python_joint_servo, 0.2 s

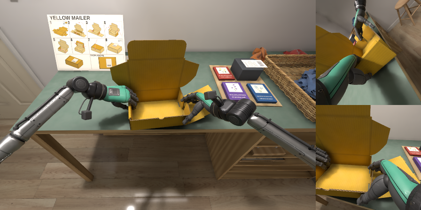R joints 25 52 -38 115 40 -40 64, 510 -110 878, 11 62 -78, 99 -8 8, 96, tips 15 -12 123, 21 98 126, 3 104 126, -13 106 122, -28 102 103. L joints 38 40 -36 93 80 -60 -62, 539 131 857, 28 -11 -95, -15 98 -16, 6, tips 16 -48 123, 21 -68 124, 4 -69 124, -13 -70 121, -27 -73 109. Torso joints 265. Base. Head 0 41. Camera 128 0 1319, 68 0 -73, 0 -100 0
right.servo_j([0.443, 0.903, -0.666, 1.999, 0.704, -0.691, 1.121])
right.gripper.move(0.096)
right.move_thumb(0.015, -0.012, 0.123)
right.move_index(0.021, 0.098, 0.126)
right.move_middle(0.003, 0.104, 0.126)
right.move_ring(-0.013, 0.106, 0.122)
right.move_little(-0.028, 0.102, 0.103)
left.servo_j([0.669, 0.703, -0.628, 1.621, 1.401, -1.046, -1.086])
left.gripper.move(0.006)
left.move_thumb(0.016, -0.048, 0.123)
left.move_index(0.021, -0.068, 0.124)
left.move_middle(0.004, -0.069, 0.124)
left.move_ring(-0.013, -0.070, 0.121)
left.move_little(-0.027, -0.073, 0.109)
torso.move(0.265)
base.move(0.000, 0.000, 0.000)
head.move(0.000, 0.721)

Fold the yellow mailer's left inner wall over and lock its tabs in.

right.servo_j([0.448, 0.905, -0.676, 1.990, 0.738, -0.683, 1.103])
right.gripper.move(0.083)
right.move_thumb(0.015, -0.011, 0.123)
right.move_index(0.006, 0.101, 0.123)
right.move_middle(0.016, 0.080, 0.126)
right.move_little(-0.028, 0.104, 0.102)
left.servo_j([0.666, 0.724, -0.665, 1.700, 1.271, -1.010, -1.032])
left.gripper.move(0.000)
left.move_thumb(0.018, -0.056, 0.120)
left.move_index(0.020, -0.068, 0.124)
left.move_middle(0.004, -0.070, 0.124)
left.move_ring(-0.013, -0.068, 0.120)
left.move_little(-0.028, -0.072, 0.109)
